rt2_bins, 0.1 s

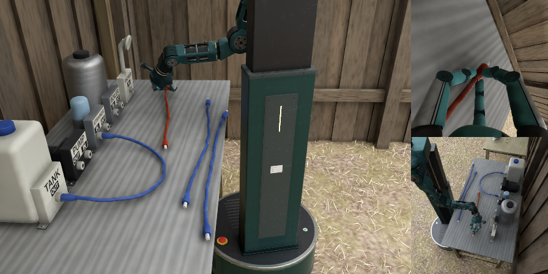R 267 367 44, 71 -19 -68, 11 -92 37, 15, tips 0 -16 151, 13 7 151, -15 8 151. Base. Camera -1341 427 686, 86 -12 -49, -15 -99 -3

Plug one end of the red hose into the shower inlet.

0 128 128 134 128 128 130 255 128 128 128 128 128 128 128 128 128 128 128 128
